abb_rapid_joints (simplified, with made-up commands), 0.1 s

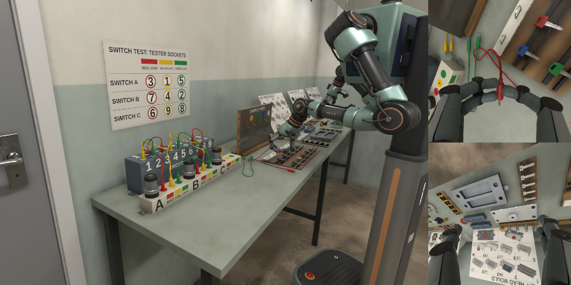R joints -3 11 138 1 -110 -92, 428 -294 223, 42 -15 -89, -5 98 -19, 126, tips 0 -75 146, 12 74 147, -12 74 147. L joints -42 -1 137 -8 -68 48, 298 262 79, 44 12 -89, -59 -71 -38, 5, tips 0 12 129, 12 -10 131, -12 -10 131. Torso joints 822. Base. Camera -422 1086 420, 80 -54 -28, -56 -83 1
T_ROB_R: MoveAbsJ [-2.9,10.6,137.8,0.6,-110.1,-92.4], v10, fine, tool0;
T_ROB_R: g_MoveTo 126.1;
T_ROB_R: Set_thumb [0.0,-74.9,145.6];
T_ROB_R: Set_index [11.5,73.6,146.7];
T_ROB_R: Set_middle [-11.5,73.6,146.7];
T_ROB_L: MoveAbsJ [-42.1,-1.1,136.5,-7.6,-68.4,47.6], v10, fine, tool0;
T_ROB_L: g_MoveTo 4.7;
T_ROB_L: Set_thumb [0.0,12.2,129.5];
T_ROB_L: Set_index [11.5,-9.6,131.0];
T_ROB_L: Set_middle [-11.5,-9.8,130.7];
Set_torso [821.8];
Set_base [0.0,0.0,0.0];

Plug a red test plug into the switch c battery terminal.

T_ROB_R: MoveAbsJ [-2.9,10.4,137.9,0.4,-110.1,-92.6], v10, fine, tool0;
T_ROB_L: MoveAbsJ [-47.1,-3.0,136.4,-6.9,-50.2,35.8], v200, fine, tool0;
T_ROB_L: g_MoveTo 0.0;
T_ROB_L: Set_thumb [0.0,-2.2,119.0];
T_ROB_L: Set_index [11.5,2.6,123.5];
T_ROB_L: Set_middle [-11.5,3.0,123.3];
